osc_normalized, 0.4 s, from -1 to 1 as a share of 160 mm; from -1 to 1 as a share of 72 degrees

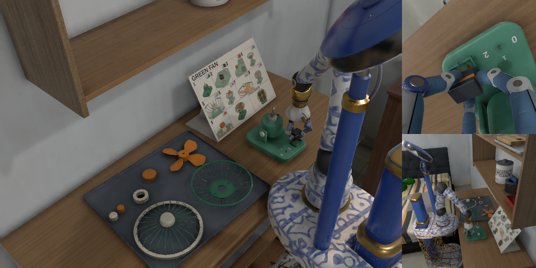R 357 -153 77, -1 0 -100, 80 60 0, 23, tips 0 -19 145, 16 10 145, -18 11 146. Base. Camera -499 849 1190, 64 -41 -65, -58 -82 -4

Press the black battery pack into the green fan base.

[-0.023, -0.013, -0.141, 0.002, 0.002, 0.004, 0.65, 0.000, 0.000, 0.000, 0.000, 0.000, 0.000, -0.003, -0.004, -0.006, 0.000, 0.000, 0.000]
